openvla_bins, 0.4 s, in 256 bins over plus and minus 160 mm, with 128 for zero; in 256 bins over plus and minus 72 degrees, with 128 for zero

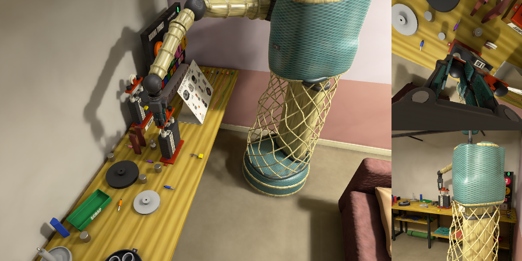R -186 -53 1357, 7 72 69, 12 -69 71, 28. Base. Camera 1194, -7 -72 -69

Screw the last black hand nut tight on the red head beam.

128 128 128 133 187 184 1 128 128 128
